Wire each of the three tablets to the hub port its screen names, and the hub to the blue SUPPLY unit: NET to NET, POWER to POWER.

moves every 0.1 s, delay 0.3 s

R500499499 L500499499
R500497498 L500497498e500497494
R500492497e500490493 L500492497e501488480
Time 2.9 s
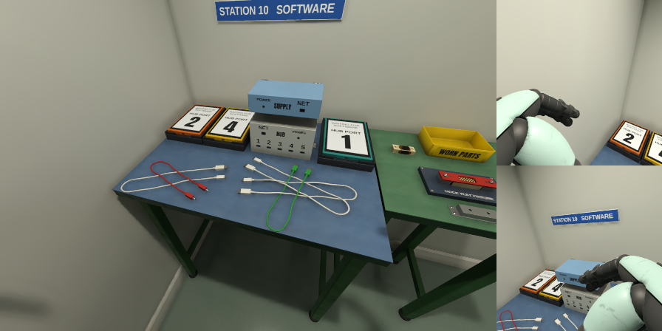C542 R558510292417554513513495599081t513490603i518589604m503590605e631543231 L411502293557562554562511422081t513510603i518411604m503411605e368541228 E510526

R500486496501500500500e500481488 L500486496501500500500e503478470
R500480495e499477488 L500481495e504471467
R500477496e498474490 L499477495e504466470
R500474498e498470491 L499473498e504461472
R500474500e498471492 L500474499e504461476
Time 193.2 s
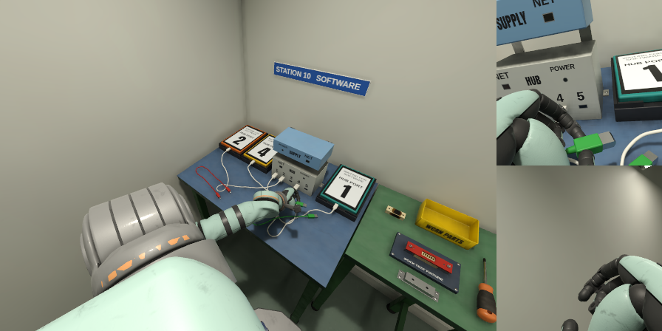C543 R627603253544553572586452483014t514521591i514558591m505536563e585603152 L540653366558582502488511401004t514474591i516453594m506462553e446622307 E555542

L485493512498482498500
L485494512498482498500
L485494513498483498500
L486495514499483498500e513503496
L486495514499482498500e509501503
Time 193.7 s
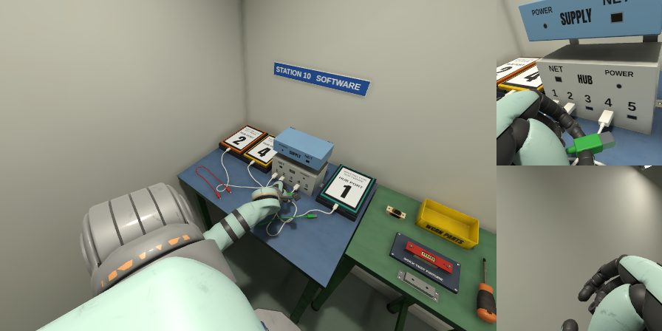C543 R627603253544553572586452483014t514521591i514558591m505536563e585603152 L532649374557580518522506403004t514474591i516453594m506462553e454626297 E555542

L486496514498482498500e509500505
L487497516499483498500e511500507
L489497517499483498500e511500509
L491497517499483498500e514499511
L492498518499483497500e518499509
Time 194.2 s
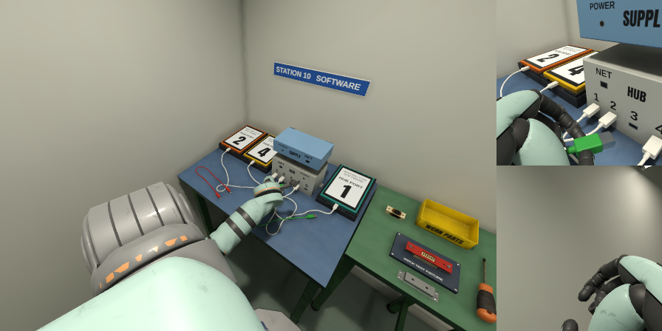C543 R627603253544553572586452483014t514521591i514558591m505536563e585603152 L524648383552578534553501415004t514474591i516453594m506462553e459627298 E555542

L495499518500483497500e520499510
L498499517500484498500e522498511
L501499519500488499500
L504500519500492499500
L506501517500496499500
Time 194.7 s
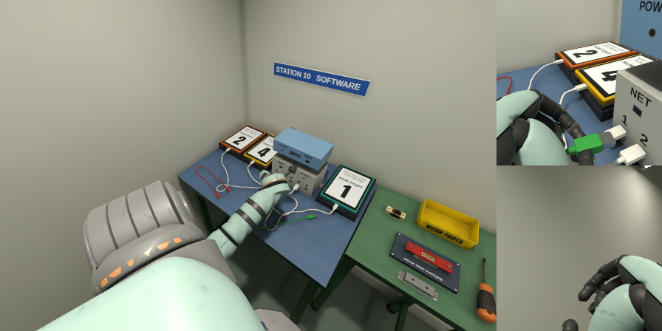C543 R627603253544553572586452483014t514521591i514558591m505536563e585603152 L521647392544576547575497434004t514474591i516453594m506462553e467627302 E555542

L507501514
L504500508
L501498502500500500500
hold
hold
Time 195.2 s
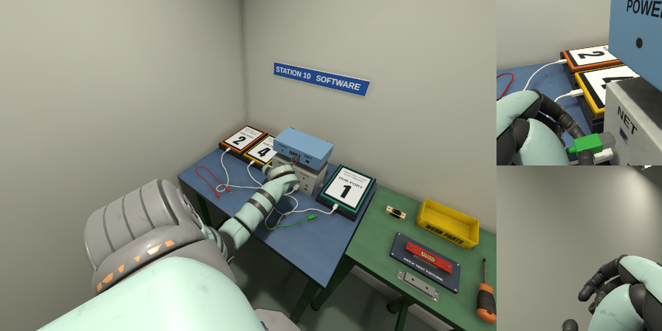C543 R627603253544553572586452483014t514521591i514558591m505536563e584603152 L524649402540576551582496442004t514474591i516453594m506462553e476624309 E555542

L501499501
L503499503
L503499503
L501499502
L501498502
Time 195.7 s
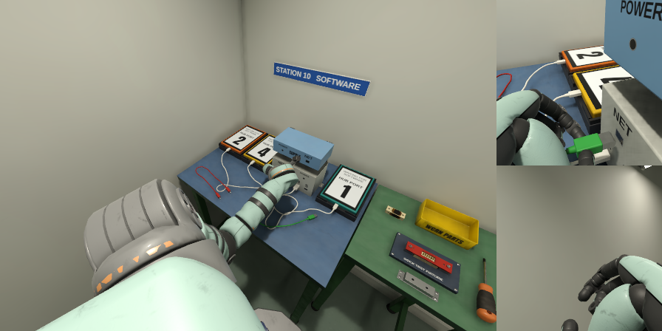C543 R627603253544553572586452483014t514521591i514558591m505536563e585603152 L524649402540576551582496443004t514474591i516453594m506462553e477624311 E555542

L501498502
L501499502
hold
L500498501
hold
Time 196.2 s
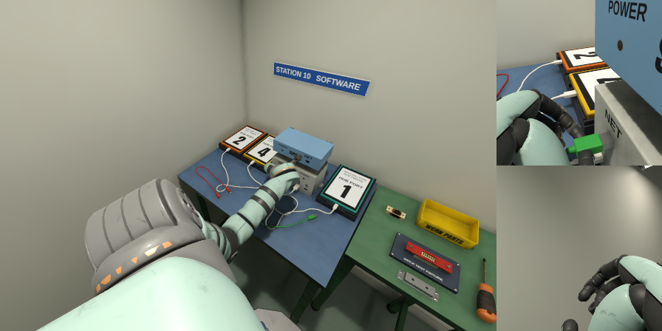C543 R627603253544553572586452483014t514521591i514558591m505536563e585603152 L526649404540576551582496443004t514474591i516453594m506462553e479623312 E555542

hold
L501499501t504478486i506523480
Lt505473481i507526474
L502498502t505473480i507527473
L503498504
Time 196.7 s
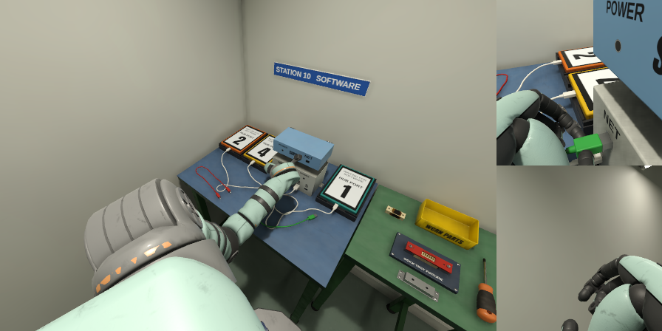C543 R627603253544553572586452483014t514521591i514558591m505536563e585603152 L526649404540576551582496442004t514474591i515453594m506462553e479623313 E555542

L503498504t505473480i508527472
L503498504
L503499505
L504499505
hold
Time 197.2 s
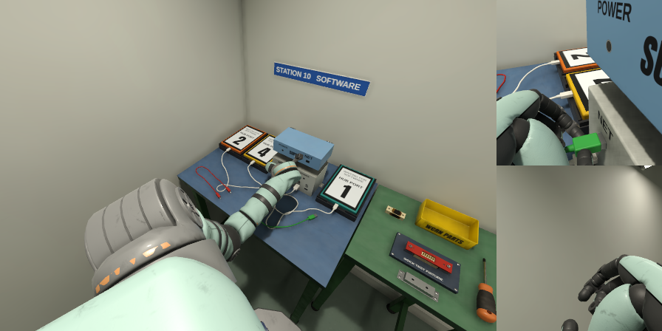C543 R627603253544553572586452483014t514521591i514558591m505536563e585603153 L527649406540576551582496442003t513473590i515452594m506462553e480622314 E555542

hold
hold
hold
L500498502t503485492i504518488
L499498500t499500500i500501500
Lt500501500i500499500
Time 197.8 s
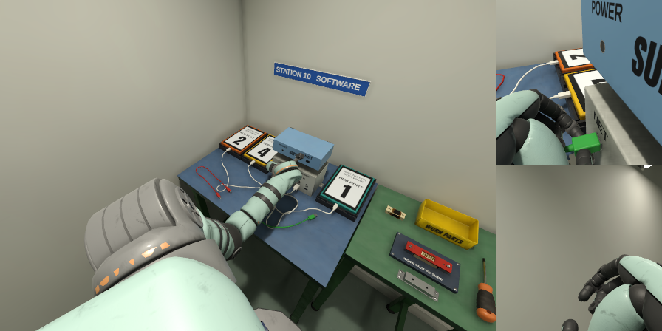C543 R627603253544553572586452483014t514521591i514558591m505536563e585603153 L528649406540576551582496443003t513473590i515452594m506462553e481622315 E555542

Lt500502500i500498500
Lt501502499i500498499
L498499499t501503499i500498499
L496499496500502501500t501507500i499491498m500501504e492501500
L495498493500505503500t501505500i499494498m500502506
